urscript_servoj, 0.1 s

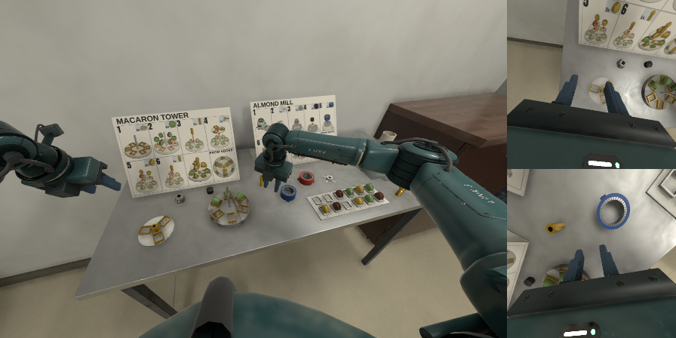R joints 80 33 -86 89 -105 86 96, 524 -148 74, 11 -4 -99, -63 -77 -4, 30. L joints 43 57 -24 119 -121 100 38, 478 315 192, 47 0 -88, 0 -100 0, 49. Torso joints 345. Base. Camera 114 -14 503, 76 -13 -63, -17 -99 0
servoj([1.3978, 0.5682, -1.5096, 1.5528, -1.8275, 1.5048, 1.6740]) # right
rq_move(186) # right
servoj([0.7489, 0.9867, -0.4157, 2.0783, -2.1111, 1.7518, 0.6571]) # left
rq_move(141) # left
set_torso([0.345])
set_base([0.000, 0.000, 0.0000])

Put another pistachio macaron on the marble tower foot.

servoj([1.3938, 0.7309, -1.5182, 1.6612, -1.8664, 1.4554, 1.4979]) # right
servoj([0.7495, 0.9864, -0.4165, 2.0782, -2.1120, 1.7525, 0.6573]) # left
